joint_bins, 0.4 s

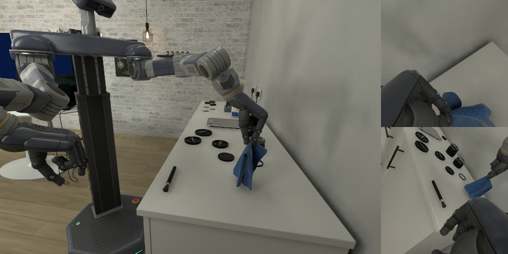R joints -1 78 46 31 1 -115 -101, 619 -166 119, 0 18 -98, -7 98 18, 13, tips 15 27 124, 15 67 126, 7 44 74, -10 40 66, -22 39 60. L joints 11 95 -96 27 63 -77 69, 744 266 148, 1 1 -100, -65 -76 -1, 0, tips 13 -41 125, 16 -55 126, 6 -45 63, -10 -43 56, -22 -42 51. Torso joints 548. Camera 1041 -164 346, -77 56 -31, 58 81 3

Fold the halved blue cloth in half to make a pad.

128 128 128 128 128 128 128 34 128 128 128 128 128 128 128 128 128 128 128 128 128 128 128 129 128 128 130 128 128 129 1 128 128 128 128 128 128 128 128 128 128 128 128 128 128 128 128
